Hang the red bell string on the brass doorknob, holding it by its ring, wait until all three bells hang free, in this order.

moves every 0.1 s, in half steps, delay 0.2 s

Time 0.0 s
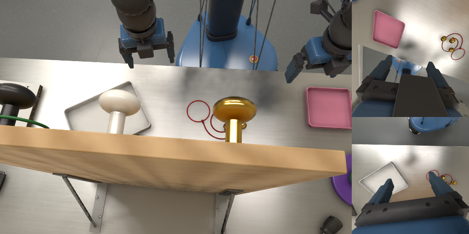C572 R475650335500600500599500512094e492616409 L572650322500600500401500488094e592607398

hold
R513504494500496500500
R530510481500492500500
R550520467500486500500
R564528457500482500500
R569534454500480500500
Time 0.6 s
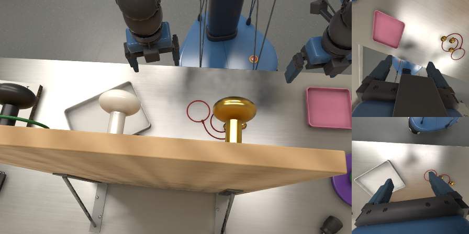C572 R481653331500600500598500518094e493615407 L572650322500600500401500488094e592607398

R567542456500480500500
R563550459498480499500
R558556463499480497500
R549566469499480497500
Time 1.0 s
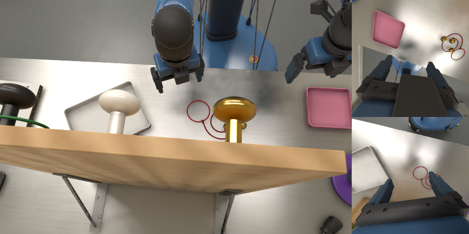C572 R496662321499600501594501533094e496614400 L572650322500600500401500488094e592607398

R538576475498480499500
R525574483498482499500
R513562492498486499500
R505540498498490499500
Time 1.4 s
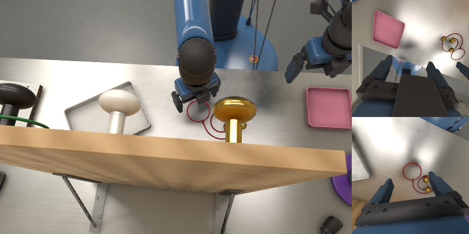C572 R504678315500600501589500546094e498612394 L572650322500600500401500488094e592607398

R500516500
hold
hold
R500502500
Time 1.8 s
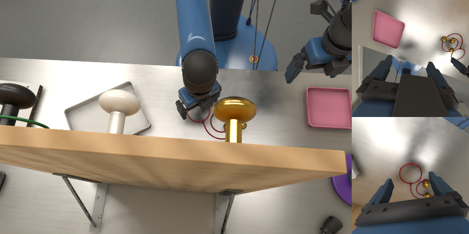C572 R505683315500600500586500550094e498611394 L572650322500600500401500488094e592607398

R503516499
R503530497
R501536498
R500536500
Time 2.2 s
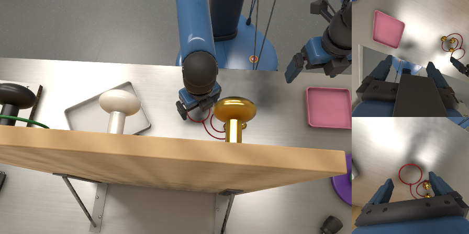C572 R505687314500600500586500550094e498611392 L572650322500600500401500488094e592607398

R500528500
R500516500500500500500
hold
hold
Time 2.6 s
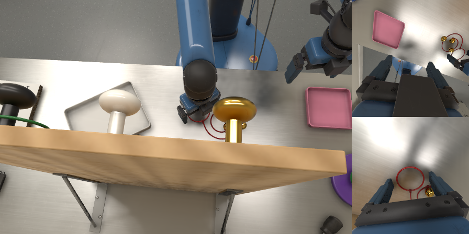C572 R505692314500600500587500550094e499610390 L572650322500600500401500488094e592607398

hold
R500504500500500500460
R500504500500500500460
R500504500500500500460
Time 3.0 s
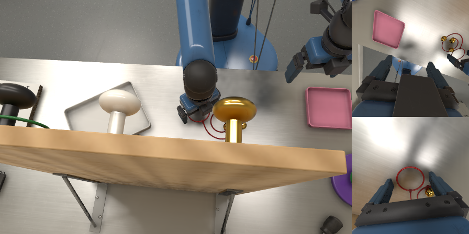C572 R505692314500600500586500550094e499610390 L572650322500600500401500488094e592607398

R499504502500500500460
R498504499500500500460
R500504500500500500490
R500504500500500500490
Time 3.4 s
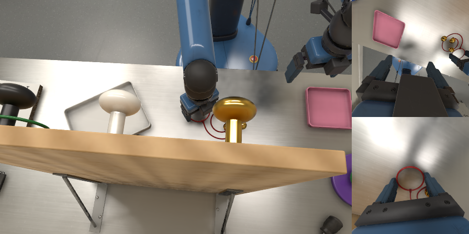C572 R505692314500600500586500550072e499610390 L572650322500600500401500488094e592607398

R500504500500500500490
hold
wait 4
R500480500
R501454498497496501500
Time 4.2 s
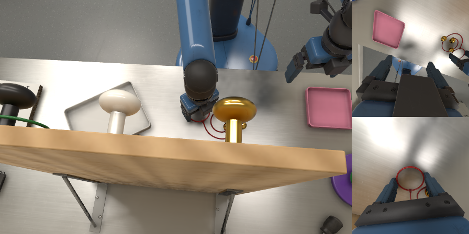C572 R505692314500600500586500550072e499610390 L572650322500600500401500488094e592607398

R504428495487478502500
R505416493477460505500
R505412491471452509500
R506416489471450511500
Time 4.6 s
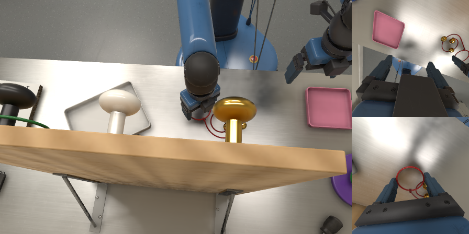C572 R506681313499600493580505560072e498613398 L572650321500600500401500488094e592607398

R507420487471450515500
R508422484471452517500
R509422482470454519500
R509422482471454524500
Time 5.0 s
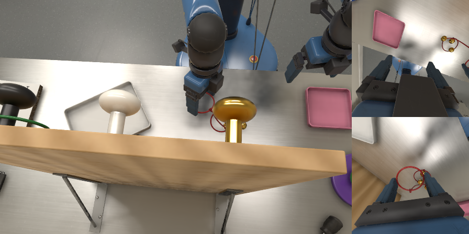C572 R507663311497595470552527581072e498616408 L572650322500600500401500488094e592607398

R510424482472454526500
R510424482471456528500
R509424480472458531500
R510424478472460531500
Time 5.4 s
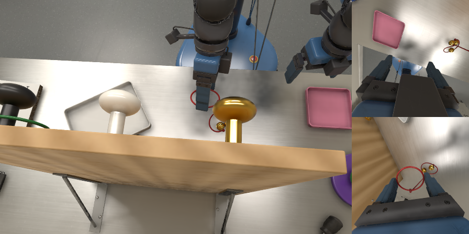C572 R510646307495586449515551584072e498617413 L572650322500600500401500488094e592607398

R512424479472462532500
R510424478472464537500
R510426478473468539500
R511426476473470541500
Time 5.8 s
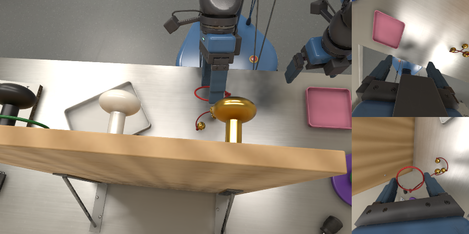C572 R512629302493571430476567570072e498617416 L572650322500600500401500488094e592607398

R511424476472470543500
R511424476472472543500
R509424475472476543500
R509426475473478546500
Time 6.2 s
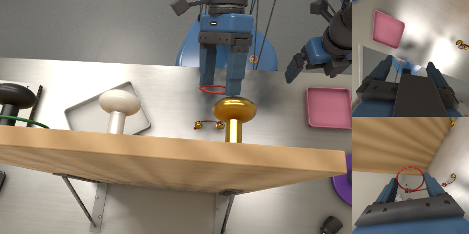C572 R514612297491553416440565547072e499617415 L572650322500600500401500488094e592607398

R509426475473480548500
R509426474472484549500
R507426473474486550500
R507426473474488550500
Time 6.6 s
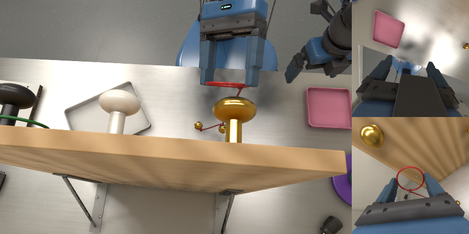C572 R516596291491531405414545523072e500616413 L572650322500600500401500488094e592607398

R504432476475492546500
R502440477477496543500
R500452481482498534500
R500466487487498525500
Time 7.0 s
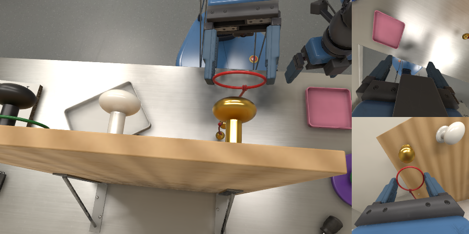C572 R517580286491509401401513510072e501616409 L572650322500600500401500488094e592607398

R500480494493500513500
hold
R500498500500500500500
hold
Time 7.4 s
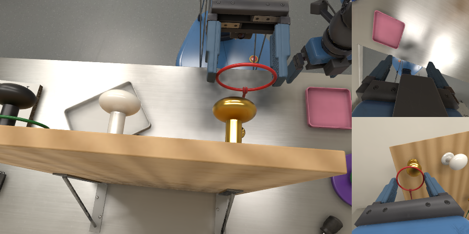C572 R517574283491500400400498509072e502615407 L572650322500600500401500488094e592607398

hold
R499500502
hold
hold
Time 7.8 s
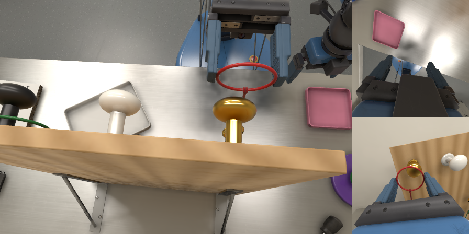C572 R517574283491500400400498509072e502615407 L572650322500600500401500488094e592607398

hold
hold
hold
hold
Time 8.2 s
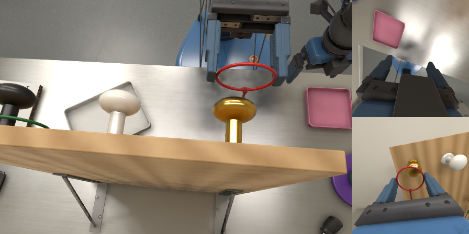C572 R517574283491500400400498509072e502615407 L572650322500600500401500488094e592607398

hold
hold
hold
hold
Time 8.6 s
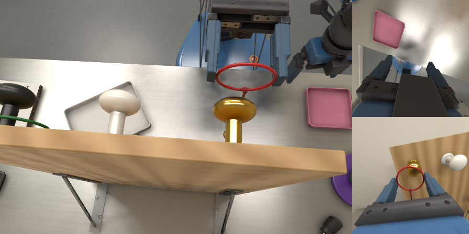C572 R517574283491500400400498509072e502615407 L572650322500600500401500488094e592607398

hold
hold
hold
hold
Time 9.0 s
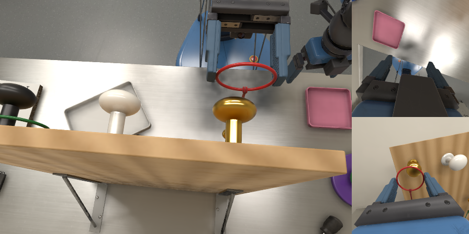C572 R517574283491500400400498509072e502615407 L572650322500600500401500488094e592607398

hold
hold
R493498489
R486496478498498499500
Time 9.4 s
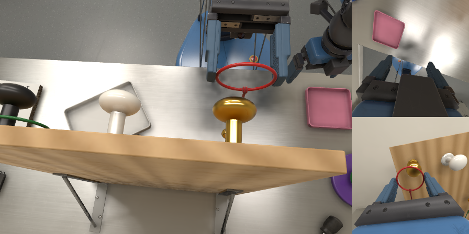C572 R517574283491500400400498509072e502615407 L572650322500600500401500488094e592607398

R485496471
R484496467
R489496464499498502500
R493498466
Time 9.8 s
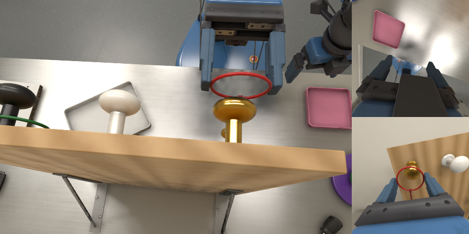C572 R515574278492499400400499508072e502614402 L572650322500600500401500488094e592607398

R496500465
R496504465
R496512469
R499520474
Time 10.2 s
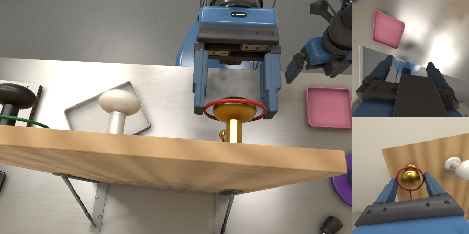C572 R513574270492499400400498508072e502612396 L572650322500600500401500488094e592607398

R499524485
R500520494
R500512500
hold
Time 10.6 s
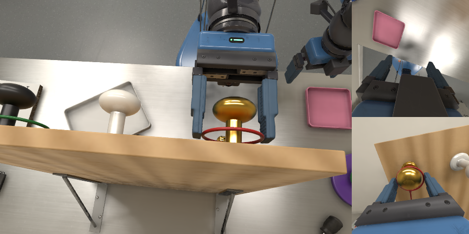C572 R512578265492499400400498508072e502612395 L572650322500600500401500488094e592607398

hold
hold
hold
R500506500501500498523
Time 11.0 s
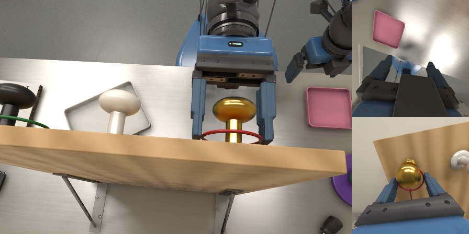C572 R512578265492498400400498508072e502612395 L572650322500600500401500488094e592607398

hold
hold
hold
R500498500
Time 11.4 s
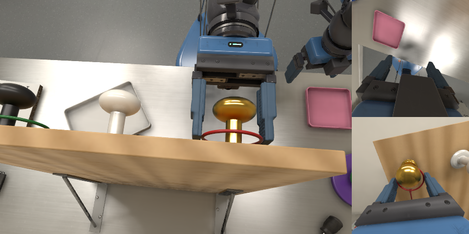C572 R512579265492498400400499508086e502612395 L572650322500600500401500488094e592607398

hold
R501498509
R504500537
R506500568
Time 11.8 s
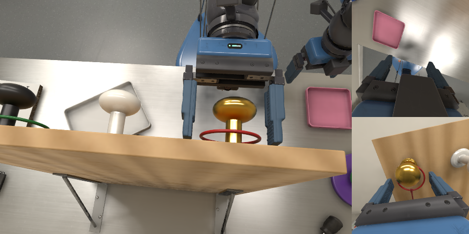C572 R512579265492498400400499508094e502612396 L572650322500600500401500488094e592607398

R508498592
R508496603
R508498603
R507498589
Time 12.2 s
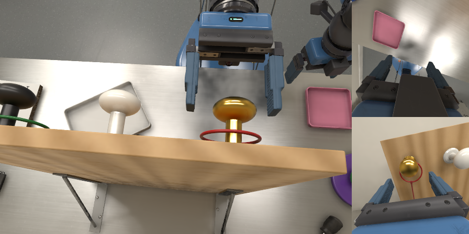C572 R514579281493499400400499508094e500616411 L572650322500600500401500488094e592607398

R504498550
R502500513
hold
hold
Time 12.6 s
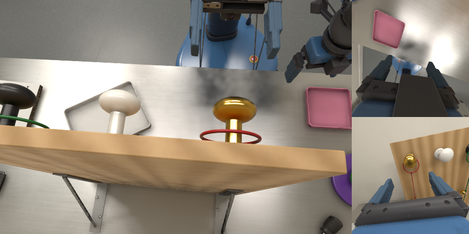C572 R515579296492499400400499508094e497617421 L572650322500600500401500488094e592607398

hold
hold
R501498504
hold
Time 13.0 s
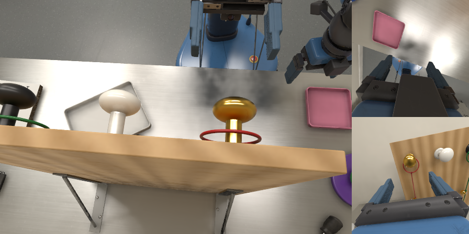C572 R515579296492499400400499508094e497617421 L572650322500600500401500488094e592607398

hold
hold
R500498500
hold
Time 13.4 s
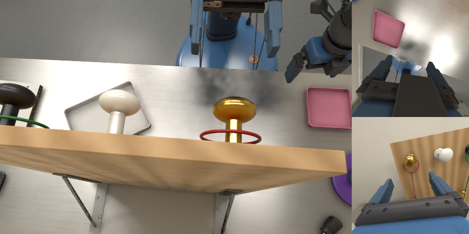C572 R515579296492498400400499508094e497617422 L572650322500600500401500488094e592607398

hold
hold
hold
hold
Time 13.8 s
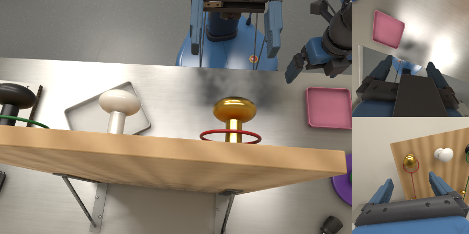C572 R515579296492499400400499508094e497617421 L572650322500600500401500488094e592607398

hold
hold
hold
hold
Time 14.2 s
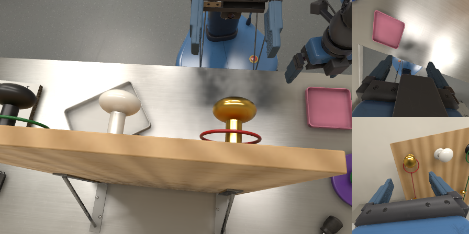C572 R515579296492499400400499508094e497617421 L572650322500600500401500488094e592607398

hold
hold
hold
hold
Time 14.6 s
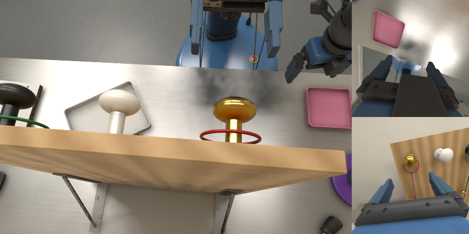C572 R515579296492499400400499508094e497617421 L572650322500600500401500488094e592607398

hold
hold
hold
hold
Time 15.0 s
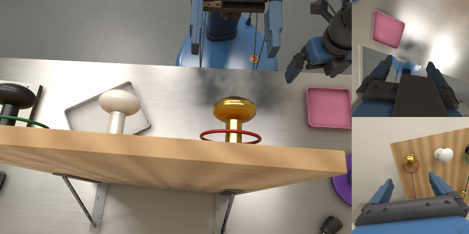C572 R515579296492499400400499508094e497617421 L572650322500600500401500488094e592607398

hold
hold
hold
hold
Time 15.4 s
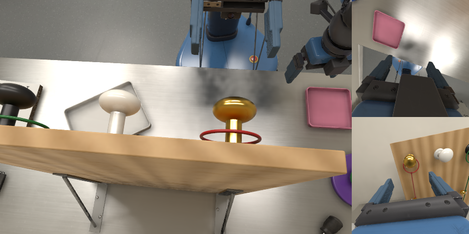C572 R515579296492499400400499508094e497617421 L572650322500600500401500488094e592607398

hold
hold
hold
hold
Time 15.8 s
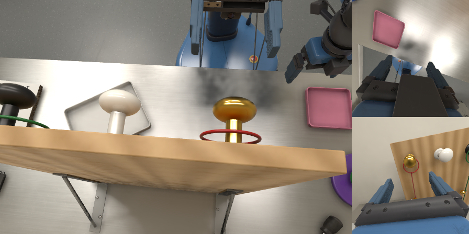C572 R515579296492499400400499508094e497617421 L572650322500600500401500488094e592607398

hold
hold
hold
hold
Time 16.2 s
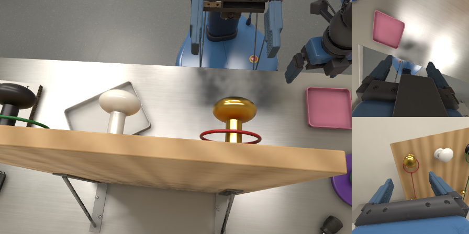C572 R515579296492499400400499508094e497617421 L572650322500600500401500488094e592607398

hold
hold
hold
hold
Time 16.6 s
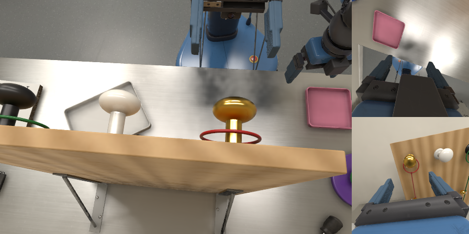C572 R515579296492499400400499508094e497617421 L572650322500600500401500488094e592607398

done
